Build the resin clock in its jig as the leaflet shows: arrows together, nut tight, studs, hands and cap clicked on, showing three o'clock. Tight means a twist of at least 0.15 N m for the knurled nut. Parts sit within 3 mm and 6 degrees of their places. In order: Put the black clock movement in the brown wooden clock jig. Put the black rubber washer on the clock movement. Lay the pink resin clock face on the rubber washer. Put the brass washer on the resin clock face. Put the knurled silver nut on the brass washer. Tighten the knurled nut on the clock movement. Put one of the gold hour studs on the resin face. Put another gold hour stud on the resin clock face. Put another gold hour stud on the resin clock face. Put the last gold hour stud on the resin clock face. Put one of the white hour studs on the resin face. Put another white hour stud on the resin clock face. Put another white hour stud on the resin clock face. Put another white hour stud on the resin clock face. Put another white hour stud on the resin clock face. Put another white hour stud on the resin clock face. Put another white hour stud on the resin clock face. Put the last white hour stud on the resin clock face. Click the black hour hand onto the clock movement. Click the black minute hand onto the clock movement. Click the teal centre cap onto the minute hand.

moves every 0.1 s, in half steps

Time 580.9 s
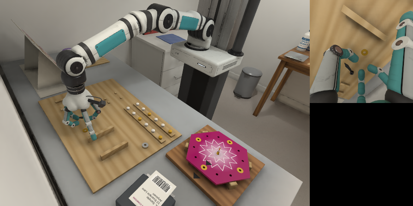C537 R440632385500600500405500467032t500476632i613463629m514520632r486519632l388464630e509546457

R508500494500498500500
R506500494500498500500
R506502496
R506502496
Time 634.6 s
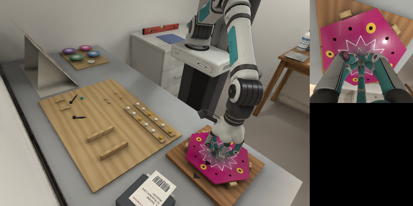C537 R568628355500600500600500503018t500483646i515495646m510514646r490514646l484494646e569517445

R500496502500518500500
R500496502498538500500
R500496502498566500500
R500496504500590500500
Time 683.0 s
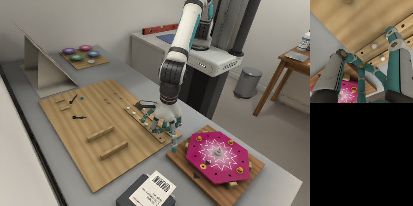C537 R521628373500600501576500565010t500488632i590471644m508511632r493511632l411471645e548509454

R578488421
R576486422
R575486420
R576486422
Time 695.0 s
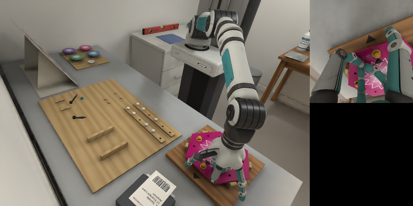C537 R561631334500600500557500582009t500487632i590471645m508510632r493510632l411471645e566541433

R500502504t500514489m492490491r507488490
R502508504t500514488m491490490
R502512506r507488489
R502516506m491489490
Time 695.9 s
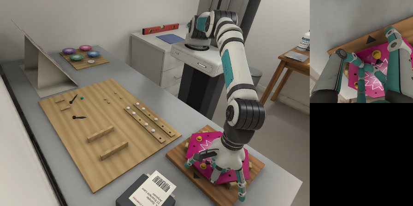C537 R561631334500600500557500582009t500487631i590471645m508510632r493510632l411471645e566542433

R500490504
hold
hold
hold
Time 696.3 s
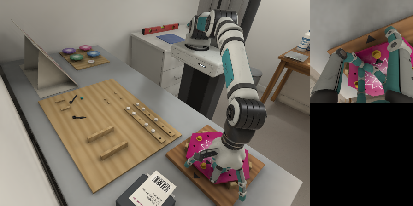C537 R561631334500600500557500582009t500487632i590471645m508510632r492510632l411471645e566541433

R500498504t500511491m493492492r506491492
R500502504t500504497m498497497r502497497
Rt500499500m500501500r500501500
hold
Rt500499500m501501500r499501500
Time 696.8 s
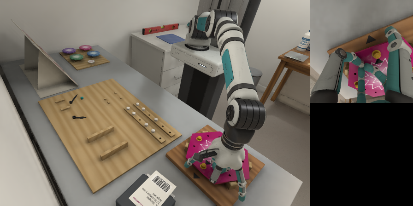C537 R561631334500600500557500582012t500485632i590471645m508511633r492512633l411471645e566541433

Rt500499500
R500496502t500497500m502502500r498502500
R500492502t500494500i508498496m504505500r497505500l492497496
R500482504i513496492m503504500r497504500l487495492
R498470506500502500500t500498500i513496492l484494489
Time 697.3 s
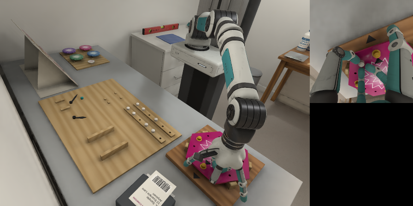C537 R561630334500600500557500582022t500480632i596469642m511515632r489515633l404469642e566541433

R489462515500506500500i513496491l486495490
R476464527500512500500i509497493m500501500l489497491
R455480547500520500500i508497494l493498494
R436498564500530500500i506498495
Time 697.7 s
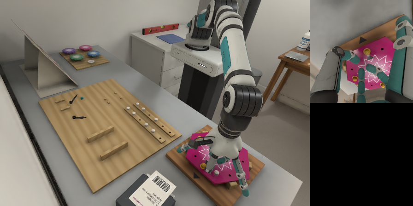C537 R556624340500600500564500577024t500480632i609465632m512516632r488516633l390464631e563531437

R426508574500534500500
R422508579500536500500
R422510579500538500500i502499498
R422510579500538500500i503499497
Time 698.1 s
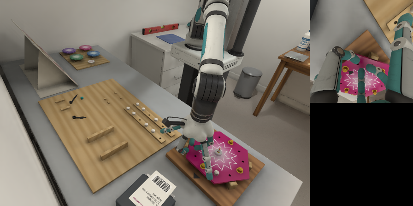C537 R540626355500600499582500557024t500480632i611464631m512516632r488516633l388464630e556517446

R422510579502536500500
R421510581502536500500i501500499
R421510581500538502500i501500499
R422510579500538502500
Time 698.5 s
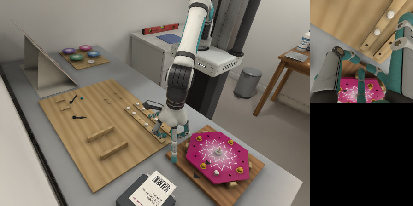C537 R523629372500600500595500532024t500480632i611464631m512516632r488516633l388464630e549510454

R432512570500532500500
R441516557500528500500
R464526538502518500500
R483536519
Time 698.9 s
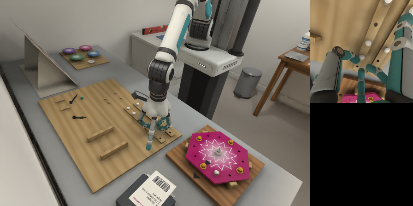C537 R511633384501600500599499513024t500480632i611464631m512516632r488516633l388464630e543507458

R496534506500502502500
R500524502
hold
R500502504
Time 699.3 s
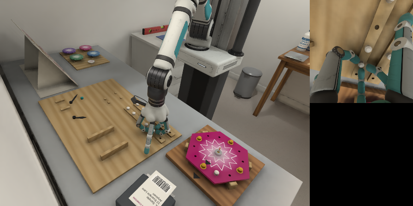C537 R510639385500600500599500512024t500480632i611464631m512516632r488516633l388464630e542510456

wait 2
Rt500501500m499499500r501499500
Rt500504500m497496500r503496500
Rt500504500
Rt500504501m497496500r503496500
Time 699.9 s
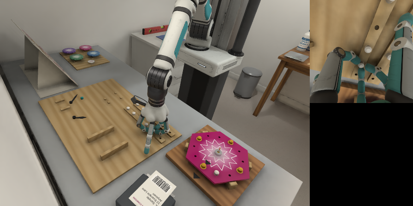C537 R510639385500600500599500512017t500483632i611464631m510514633r490513633l388464630e542510456

Rt500504501m497496500r503496500
Rt500505500m497496500r503496500
Rt500500499m497496500r500500499
Rt500505496i501500499m498497497r503496496l501500501
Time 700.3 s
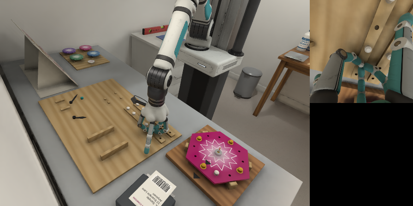C537 R510639385500600500599500512011t500486634i611464631m508511634r492511634l388464630e542510456

Rt500510492i498501502m495493492r506492492l506502505
Rt500511492i494502505
Rt500509493i493502506r505493494l506502505
Ri493502505m496494494l506502505
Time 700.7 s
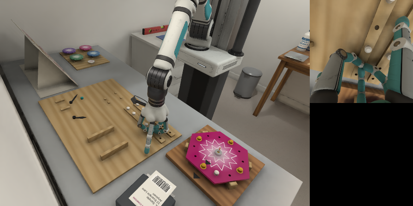C537 R510639385500600500599500512009t500487632i606466635m507510632r492511632l393465634e542510456

Ri494502504l506502505
Ri495501503m495494494l506502504
Ri494502504m495493494r505492494l506502504
R500496502t500509493i493502504l506502504
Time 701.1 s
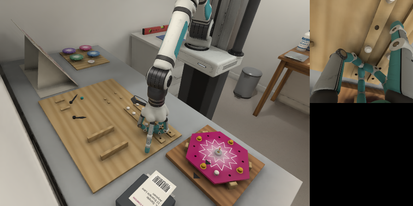C537 R510639385500600500599500512010t500487632i599468640m507510632r492511632l401468640e542510456

R500484502r506492493l506502504
R504470500t500510492i496501502m495493493
R515460489i496501502r506491493l502501501
R533458474i496501502m494492493
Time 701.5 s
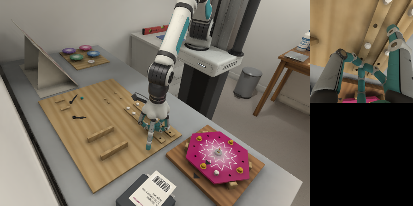C537 R511634384500600500599500512009t500487632i593470644m507510632r492511632l406470644e543508457

R553468453l501500500
R570478436t500511491i498501501r506491492l502500501
R582486429m494492492l502501501
R584486427r507490492l502501501
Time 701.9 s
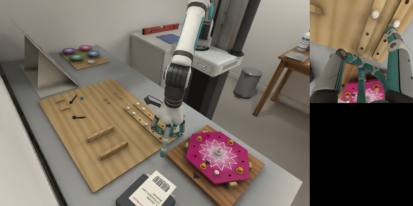C537 R525629371500600500599500512009t500487632i590471645m507510632r492511632l408470644e550510453

R584484427m493491492
R580484429r507490491l502500500
R571486438t500512490i499500500m493491491
R557492451500502498500
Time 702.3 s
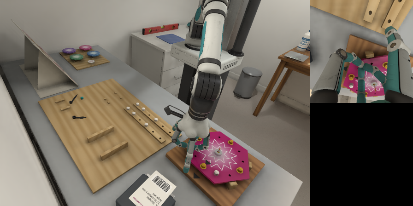C537 R542626355499600500599501512009t500487632i589471645m507510632r492511632l411471645e557517445

R534502472
R515512489
R506508498
hold
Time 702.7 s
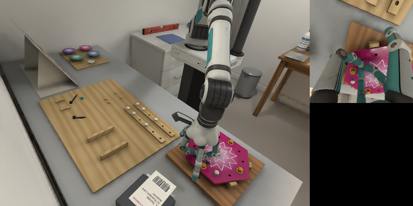C537 R547628351500600500599500511009t500487632i589471645m507510632r492511632l410470644e559522442

hold
hold
R500504504
R500508504
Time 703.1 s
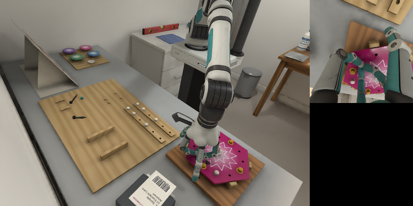C537 R547629351500600500599500511009t500487632i589471645m507510632r492511632l410470644e559522442

R500510504
R500506502
R500502502
hold
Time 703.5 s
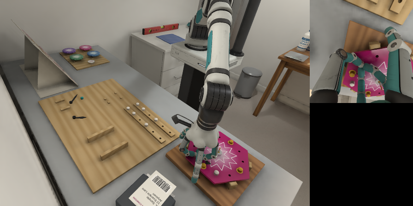C537 R547631351500600500599500511009t500487632i589471645m507510632r492511632l410470644e559523442

hold
R500502504t500514489m492490490r508488490l500501501
R500508504t500514488m492489489r508488489
R502512504
R502516504l501500500
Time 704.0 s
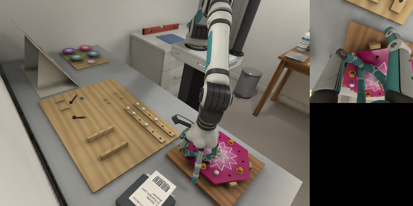C537 R547631351500600500599500511009t500487632i589471645m507510632r492511632l410471645e559523442

R502516506
hold
R500506506
R500498504
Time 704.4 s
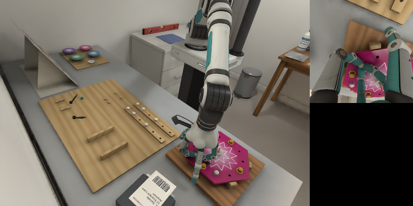C537 R547631351500600500599500511009t500487632i589471645m507510632r492510632l411471645e559523442

R500494504
R498490504
R498490502
hold
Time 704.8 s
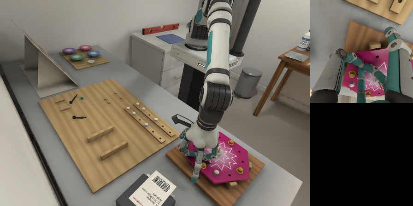C537 R547631351500600500599500511009t500487632i589471645m507510632r492511632l411471645e559523442

R500494502
hold
Rt500511492m494491492r507491492
R500498504t500504497m498497497r502497497
R500502504t500499500m500501500r499500500
hold
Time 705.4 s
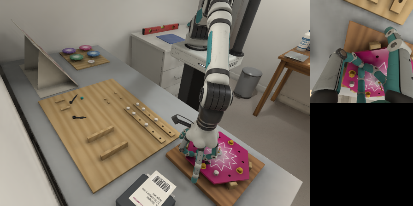C537 R547631351500600500599500511011t500486632i589471645m507511632r491511633l411471645e559523442

Rt500499500m501501500r500501500
R500498502t500499500r500501500
Rt500497499m502502499r498503499
R500496502t500494499i508497496m504504500r497505499l492497496
R500492504t500495500i513496492m503504500r497504500l487496492
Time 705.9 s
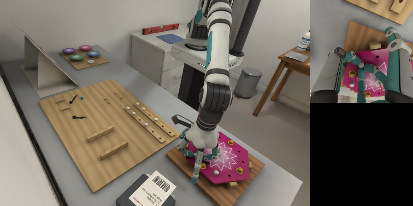C537 R547631351500600500599500511018t500483632i590470644m509513632r490514632l409471644e559523442

R500482504i513496492l487496492
R498474506t500500501i513496491l487496491
R489474519500502500500m501501500
R478482537500506500500i507498495l493498495
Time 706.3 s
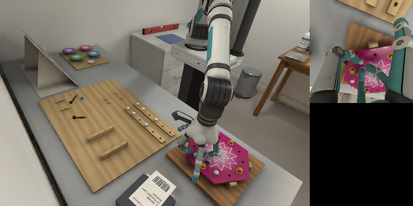C537 R546627352500600500599500510024t500480633i606465634m511516632r488516632l394465634e559520444

R463494558500510500500i506498495l494498495
R450506577500514500500
R443512587500516500500i503499497
R441512592500518500500
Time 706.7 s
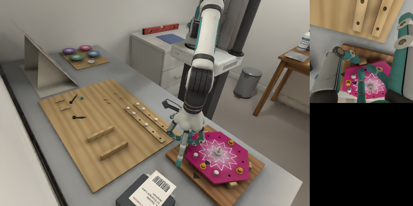C537 R537628367500600500600500501024t500480633i612464630m512516632r488516632l388464630e555510451

R439512592500518500500
R439512592500518502500
R441512592502516502500
R443512589502516500500
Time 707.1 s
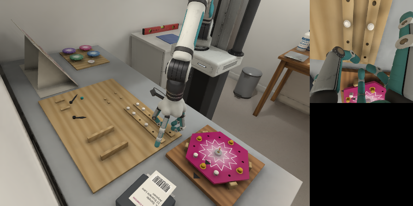C537 R524631386500600500599500488024t500480633i612463629m512516632r488516632l388464630e549502460

R447512583500516500500
R452512575500514500500
R467518552502508500500
R484526527502504500500
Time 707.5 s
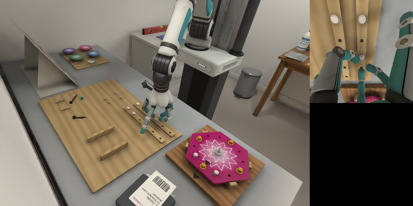C537 R514634401501600500598499478024t500480633i612463629m512516632r488516632l388464630e544499466

R495526510
R498520504
R500510504
hold
